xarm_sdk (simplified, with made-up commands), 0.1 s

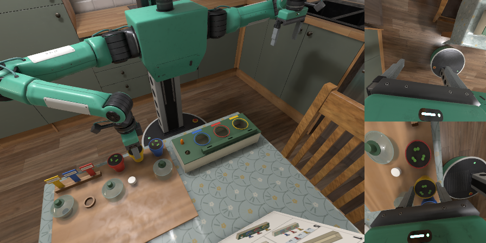R 448 -321 81, 0 0 -100, -100 2 0, 57. L 338 441 285, 0 1 -100, 0 -100 -1, 110. Camera 913 -303 635, -66 26 -71, 42 91 -6
right.set_servo_cartesian([447.9, -321.0, 81.2, -179.9, -0.2, -91.2])
right.set_gripper_position(441)
left.set_servo_cartesian([338.0, 440.9, 285.4, -179.6, -0.2, 0.0])
left.set_gripper_position(850)

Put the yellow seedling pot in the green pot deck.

right.set_servo_cartesian([448.9, -313.6, 124.6, -179.9, -0.2, -91.2])
right.set_gripper_position(414)
left.set_servo_cartesian([337.6, 441.1, 285.4, -179.6, -0.2, 0.0])
